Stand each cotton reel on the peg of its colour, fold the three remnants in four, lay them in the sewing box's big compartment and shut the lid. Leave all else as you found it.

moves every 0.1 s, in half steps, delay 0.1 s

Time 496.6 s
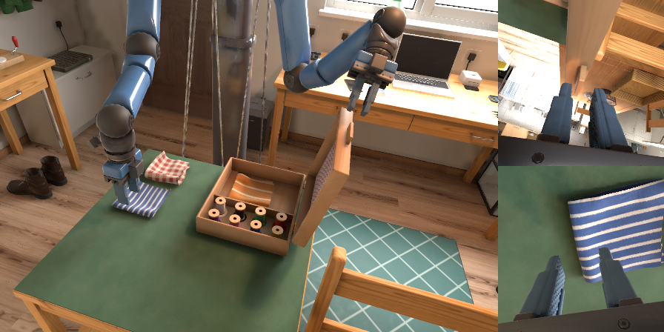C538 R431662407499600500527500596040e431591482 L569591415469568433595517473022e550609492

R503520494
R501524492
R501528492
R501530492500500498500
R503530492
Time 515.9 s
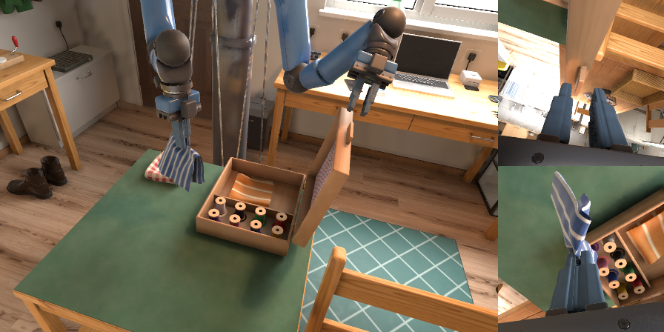C538 R467624415506599488563506578003e445595490 L569591415469568433595517473022e550609492

R482508482501478506500
R482508482501478506500
R482506482501478508500
R482506482501478508500
R482508480501478506500
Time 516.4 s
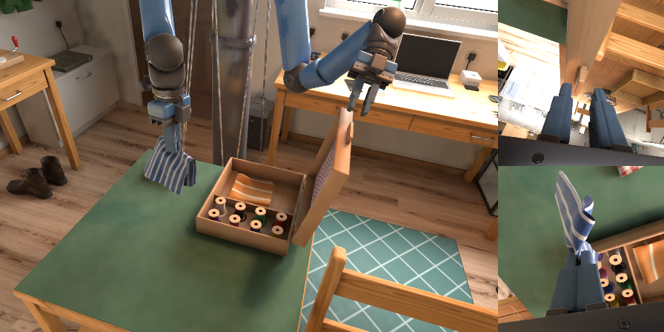C538 R461625411501599490545509589003e444593487 L569591415469568433595517473022e550609492

R484508480501480506500
R486506484499484506500
R490506487499488504500
R497506492502492502500
hold
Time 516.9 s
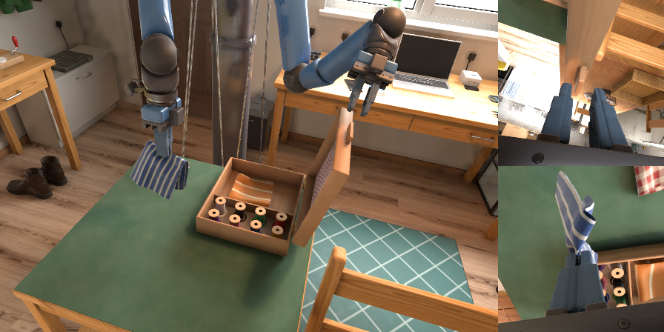C538 R457625408498599490528510595003e443592485 L569591415469568433595517473022e550609492

R503504494
hold
hold
hold
hold
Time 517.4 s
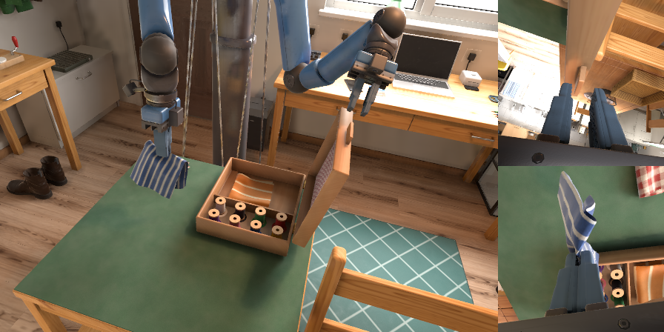C538 R457625408497600490527510596003e443591484 L569591415469568433595517473022e550609492

R503506492
hold
hold
hold
hold
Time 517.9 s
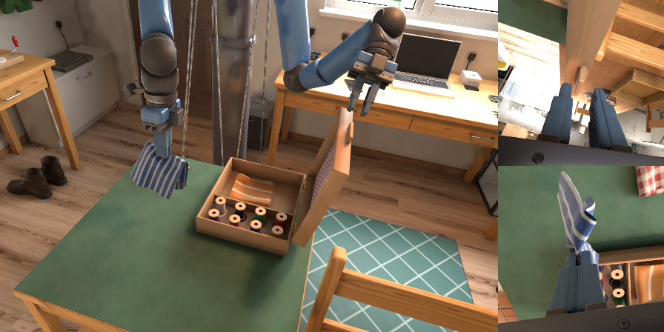C538 R457626408498600490527510596003e443591484 L569591415469568433595517473022e550609492

hold
R503506494500506498500
R505508493501512496500
R507508491501518494500
R507508491503524492500
R509508491503524490500
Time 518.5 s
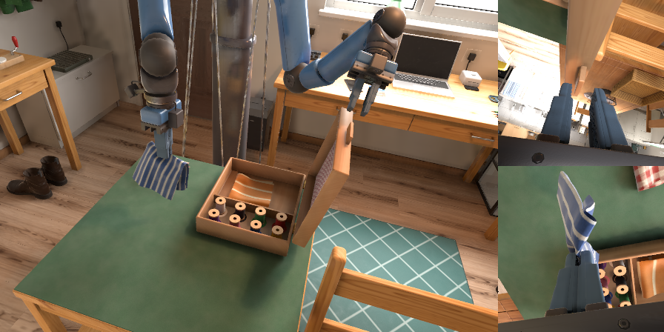C538 R457626408499600491533509594003e443591484 L569591415469568433595517473022e550609492

R509508489501524490500
R509508491501526492500
R509510491503524492500
R509510489503524492500
R509508489501524490500
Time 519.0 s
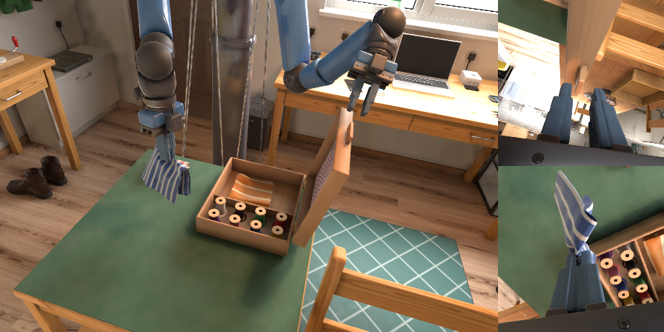C538 R459627407505600492555504583003e442590483 L569591415469568433595517473022e550609492

R509508491501524490500
R507510491503526492500
R507510489503526492500
R509508489501524490500
R509508489501524490500
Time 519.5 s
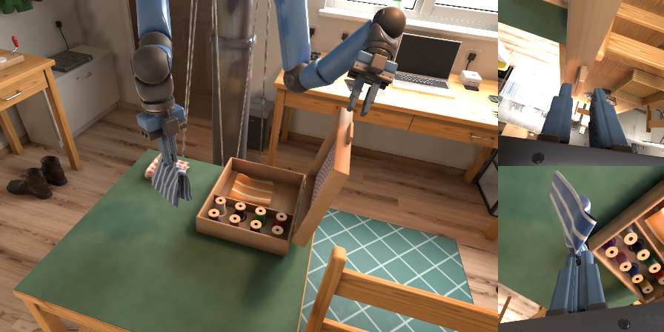C538 R461629405511599492574497568003e442590482 L569591415469568433595517473022e550609492

R509508489503524492500
R509508489503524492500
R509508489501524492500
R507510491501526490500
R507510491503524490500
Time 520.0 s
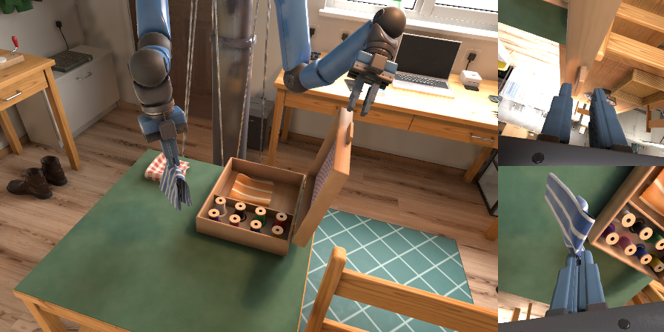C538 R463630404518598490587489549003e441590483 L569591415469568433595517473022e550609492

R507512491505524493500
R507514491505524493500
R509516493507524491500
R507518493507524491500
R505518493507524491500
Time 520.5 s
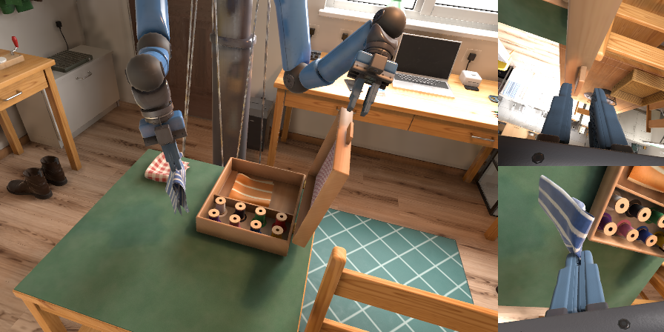C538 R465632403524597489595479524003e440591483 L569591415469568433595517473022e550609492

R507518493507522491500
R507516493509522491500
R505516493509524491500
R505518493507524491500
R507518493507524491500
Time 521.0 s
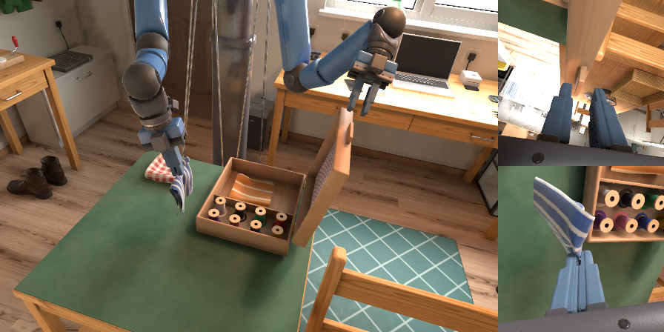C538 R466635403530595490595470500003e439591483 L569591415469568433595517473022e550609492

R507518493507524491500
R505518493507522491500
R505516495507518493500
R505512493505514495500
R503508492502508498500
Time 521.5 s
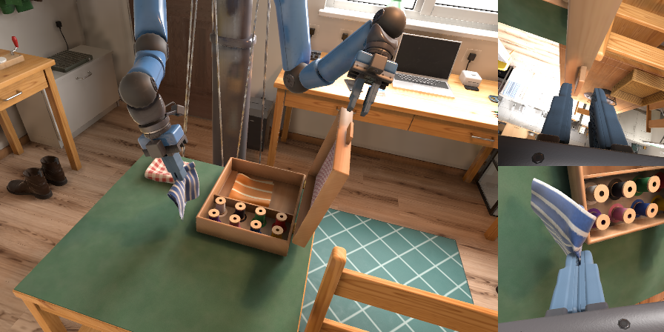C538 R467639402535593490591463480003e438592484 L569591415469568433595517473022e550609492

hold
R503504494
hold
hold
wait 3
R497512496500500498500
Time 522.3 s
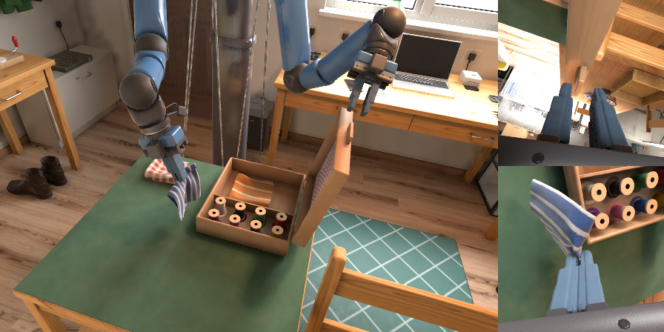C538 R468639402536593489589463475003e438592484 L569591415469568433595517473022e550609492

R492520497501500496500
R488528498501500494500
R484532498499500494500
R482534498499500494500
R484532500499500494500
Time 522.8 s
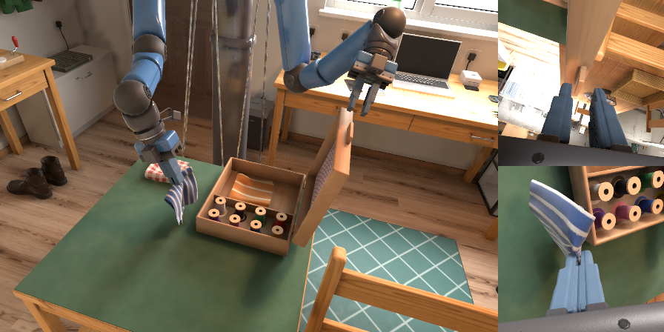C538 R465643403539592489588460475003e436593485 L569591415469568433595517473022e550609492

R482530500499500494500
R480532501499500494500
R480532501497500494500
R478530501497500494500
R478528499499500494500
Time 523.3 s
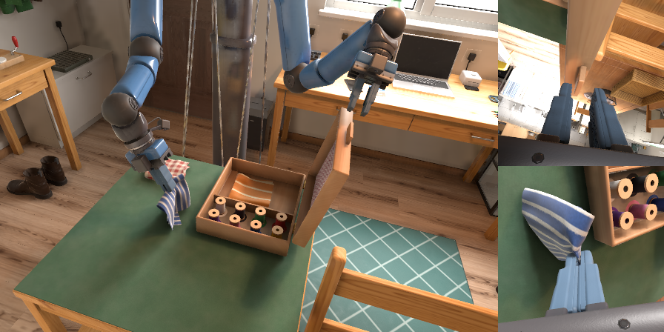C538 R459651405545588488585453476003e432596488 L569591415469568433595517473022e550609492

R478528501499500492500
R480530501499502492500
R478530501499502494500
R475528503499500494500
R475526503497500494500
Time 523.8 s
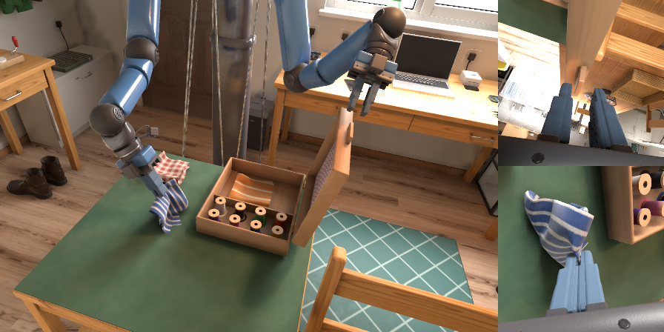C538 R453658406551585486582447477003e428597490 L569591415469568433595517473022e550609492

R475526503497500494500
R475526503499500494500
R476526501499500494500
R476526501499500494500
R473524503499500494500
